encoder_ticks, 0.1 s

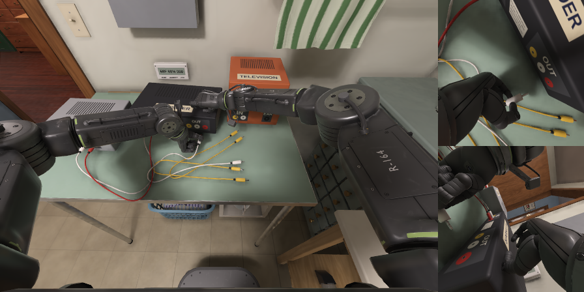R joints 91 10 -121 56 24 24 48, 670 76 106, 48 41 -78, -3 89 45, 12, tips 14 22 90, 14 58 91, 5 37 62, -8 34 55, -18 33 50. L joints 82 39 -99 97 77 -55 156, 557 68 38, 23 -81 -55, -11 -58 81, 2, tips 15 -28 90, 15 -48 91, 5 -37 53, -9 -36 47, -18 -35 43. Torso joints 741. Base. Head 0 50. Camera 129 0 529, 64 0 -77, 0 -100 0
3089,2165,669,2683,2317,2327,2594,12,14,22,90,14,58,91,5,37,62,-8,34,55,-18,33,50,2976,2489,925,3148,2923,1427,3828,2,15,-28,90,15,-48,91,5,-37,53,-9,-36,47,-18,-35,43,741,0,0,2048,2047,2617

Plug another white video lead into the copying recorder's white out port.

3073,2156,671,2661,2315,2336,2590,13,14,22,90,14,58,91,5,37,62,-8,33,55,-17,33,49,2960,2496,948,3083,2988,1432,3784,0,16,-34,87,16,-41,87,5,-37,53,-9,-36,47,-18,-35,43,741,0,0,2048,2048,2617
